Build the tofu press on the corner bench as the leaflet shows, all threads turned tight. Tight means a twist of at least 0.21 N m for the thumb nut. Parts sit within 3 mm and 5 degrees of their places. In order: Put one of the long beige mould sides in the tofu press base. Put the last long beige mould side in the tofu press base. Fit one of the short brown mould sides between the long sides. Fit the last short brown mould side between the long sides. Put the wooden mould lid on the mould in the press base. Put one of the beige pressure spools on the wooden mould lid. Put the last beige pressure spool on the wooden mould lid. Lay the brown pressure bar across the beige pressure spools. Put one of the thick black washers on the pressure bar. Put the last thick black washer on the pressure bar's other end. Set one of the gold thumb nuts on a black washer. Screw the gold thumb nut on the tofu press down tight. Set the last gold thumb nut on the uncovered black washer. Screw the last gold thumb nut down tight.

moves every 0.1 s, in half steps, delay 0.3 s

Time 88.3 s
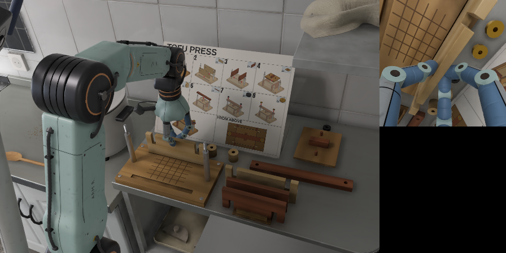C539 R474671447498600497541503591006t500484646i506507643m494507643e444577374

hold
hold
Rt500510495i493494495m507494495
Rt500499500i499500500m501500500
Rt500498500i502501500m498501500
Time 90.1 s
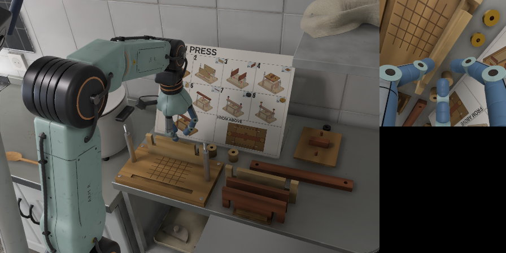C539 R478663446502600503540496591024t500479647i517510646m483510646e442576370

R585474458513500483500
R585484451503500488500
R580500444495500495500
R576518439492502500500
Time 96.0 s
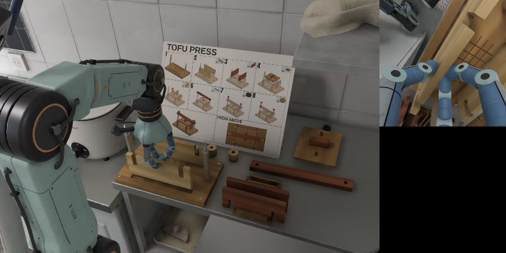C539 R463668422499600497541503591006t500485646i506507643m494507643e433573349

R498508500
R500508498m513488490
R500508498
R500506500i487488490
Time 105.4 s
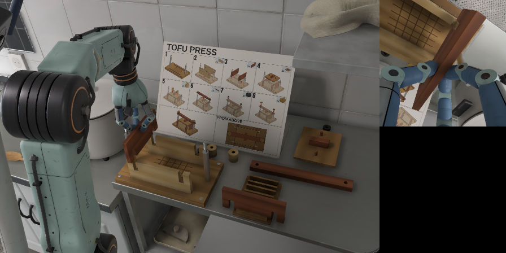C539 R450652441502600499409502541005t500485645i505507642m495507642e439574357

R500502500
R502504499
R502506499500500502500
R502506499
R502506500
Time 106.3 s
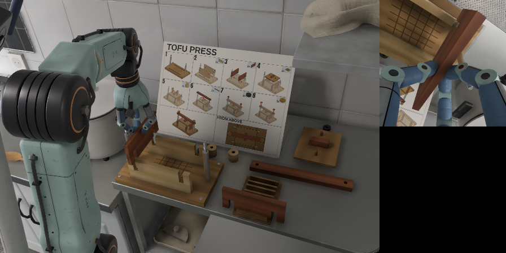C539 R451654441501600499409502541005t500485645i505507642m495507642e439574357

R500510500
R500510500
R500512500
R500512500
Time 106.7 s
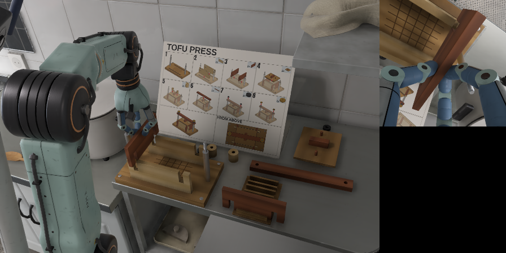C539 R451656441501600499409502541005t500485645i505507642m495507642e439574358

R500510500
R500510500
R500510500
R500512500
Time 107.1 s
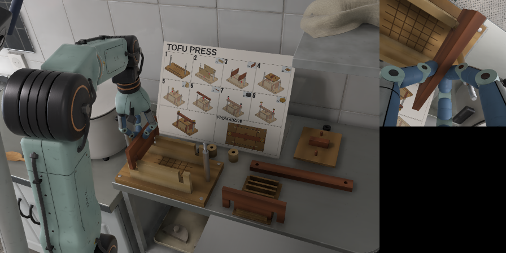C539 R451659441501600499409502541005t500485645i505507642m495507642e439574358

R500512500
R500510500
R500510500
R500512500
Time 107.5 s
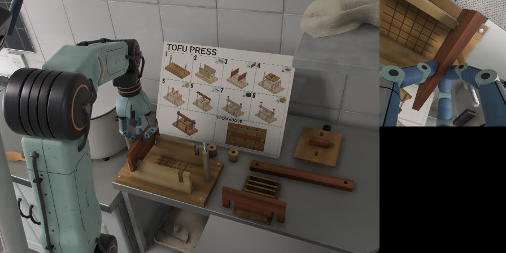C539 R451661441501600499409502541005t500485645i505507642m495507642e439574359

R500512500
R500510500
R500510500
R500510500
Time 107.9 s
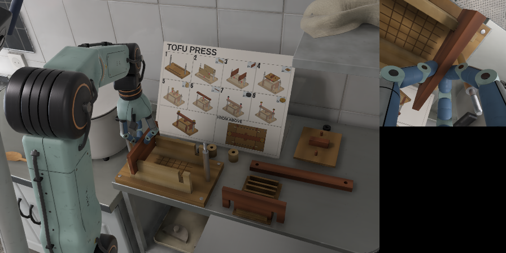C539 R451664441501600499409501541005t500485645i505507642m495507642e439574360

R500510500
R500510500
R500512500
R500512500
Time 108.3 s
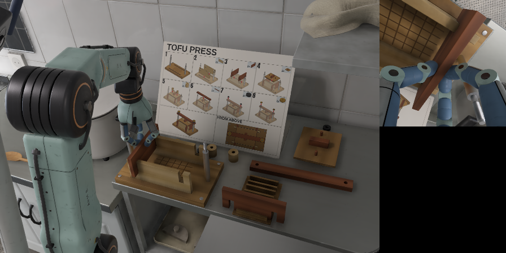C539 R451666441501600499409501541005t500485645i505507642m495507642e439574360

R500510500
R500510500
R500512500
R500512500
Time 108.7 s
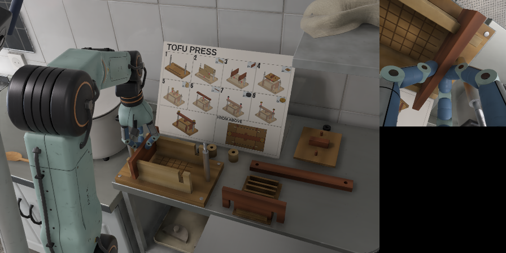C539 R451669441501600499409501541005t500485645i505507642m495507642e439574361

R500510500
R500510500
R500510500
R500506500
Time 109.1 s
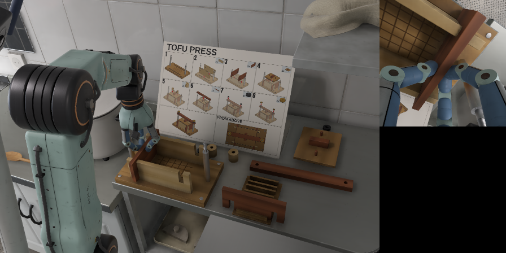C539 R451671441501600499409501541005t500485645i505507642m495507642e440574362

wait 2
R500502500t500513494i488491492m512491492
Rt500499500i499500500m501500500
Rt500498500i502501500m498501500
Rt500497500i503501500m497501500
hold
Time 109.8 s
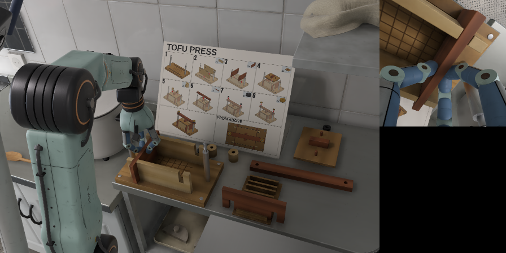C539 R451673441501600499409501541006t500484645i505507642m495507642e440574363

hold
R500488498
R502466499
R508454494505506497500t500502500
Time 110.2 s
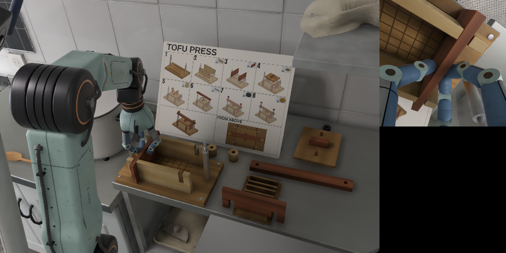C539 R451673441501600499409502541012t500481646i508508643m492508643e440574363

R519456484512512495500t500501500i503501501m497501501
R532460473517518492500t500499500i506502502m494502502
R541464467521524491500t500498501i507502503m493502503
R544470466522528493500t500498501i506502503m493502503
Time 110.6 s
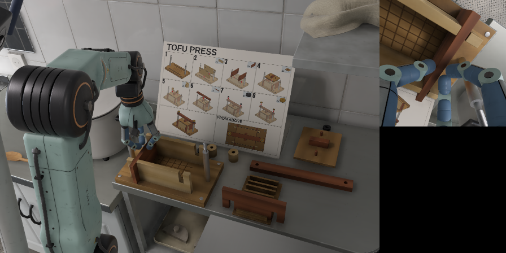C539 R452667440502600500409502542012t500481646i509508643m491508643e439574360

R546472466520528493500t500498501i504501502
R550472465520528495500i503501501
R553474464519530497500
R555476462517532498500m499500500
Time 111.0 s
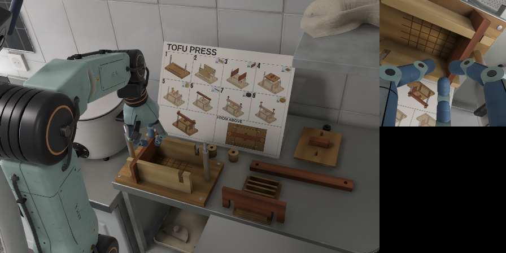C539 R460659434508599514418499557021t500480646i515510645m485510645e434573344

R561476464513532499500
R565478465508532500500
R569480466505534503500
R569484466500536506500
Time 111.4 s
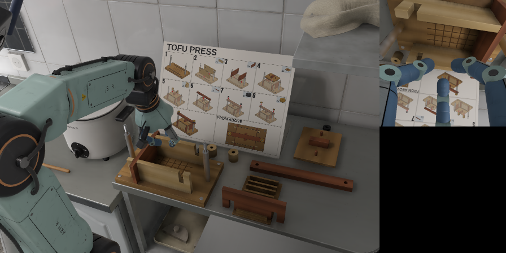C539 R471653427515595526432491573025t500479647i518511646m483511646e425574335

R568490470496534507500
R565496471494534507500
R565502473492534508500
R560510474492534508500
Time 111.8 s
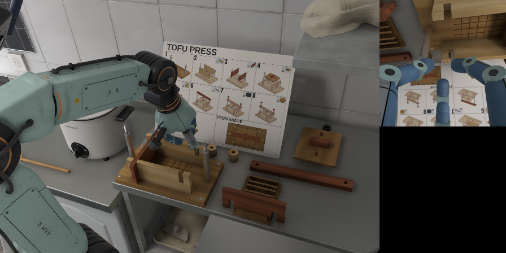C539 R486649419519595526453486587026t500479647i518511646m482511646e417574340

R560520476494534509500
R556526475496536507500
R553530477498536508500
R548534475498534510500
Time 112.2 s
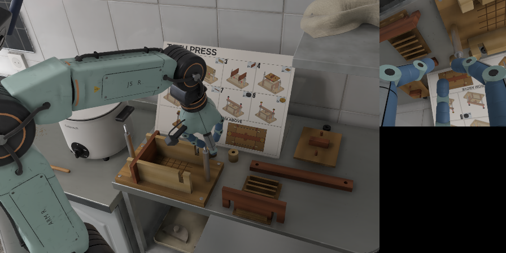C539 R500649413518597516478488597026t500479647i518511646m482511646e421573351

R542538474498534510500
R536536472498534510500
R529534468495532511500
R522530469495528513500
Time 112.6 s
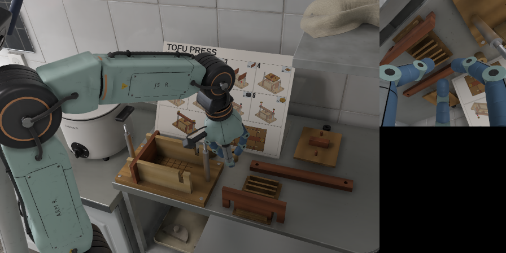C539 R511656407514599510505489599026t500479647i518511646m482511646e429573359

R516524471495526513500
R509516473493520511500
R504510478494514509500
R502506486496510507500
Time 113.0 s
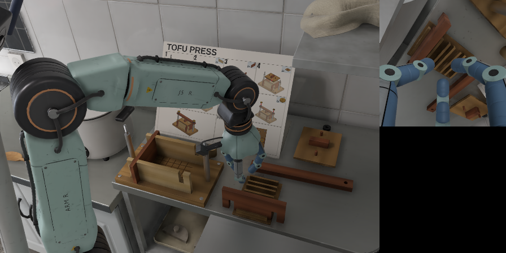C539 R517663401507600505529494596026t500479647i518511646m482511646e437574364

hold
hold
hold
R510514494
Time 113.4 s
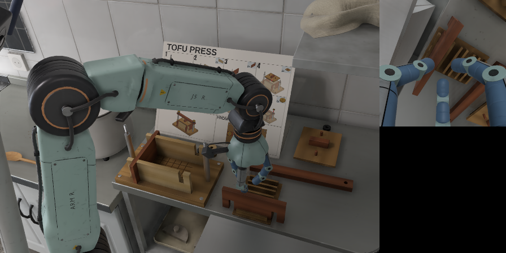C539 R518666396500600500541500591026t500479647i518511646m482511646e442575366

R521530491
R521536491
R512534495
R505530497499500498500
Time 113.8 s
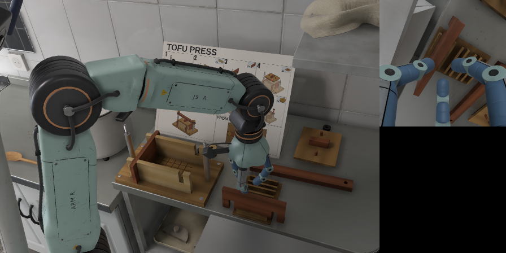C539 R519667395500600500541500591026t500479647i518511646m482511646e443575367

R500522498
R500512500
hold
hold
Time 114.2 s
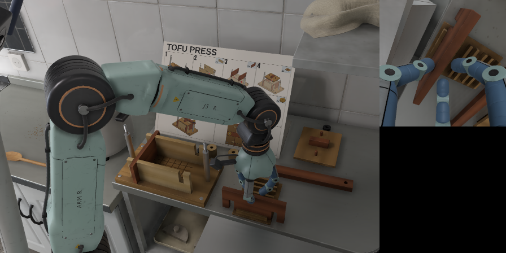C539 R522674394500600500541500591026t500479647i518511646m482511646e447576368

hold
Rt500505500i496497500m504498500
hold
Rt500505500i496497500m504498500
Rt500504500i496497500m504497500
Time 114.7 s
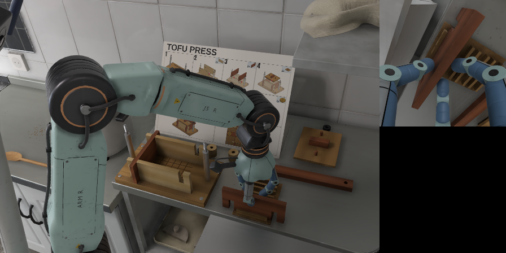C539 R522676394500600499541500591026t500479647i518511646m482511646e447576369

Rt500510495i488493494m511493494
Rt500519489i477486484m522486485
R500486500t500524485i474484479m525484480
R498462501t500522487i484486487m516486487
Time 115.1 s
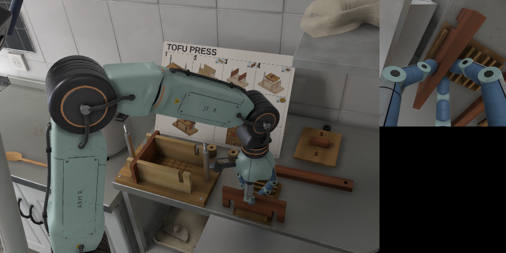C539 R522676394500600499541500591016t500483647i514508647m486509647e447576369

R487442509500506502500t500523487i482486485m518486485
R468436519499516504500i481485484m519485484
R451438529499526506500
R440444534496534507500
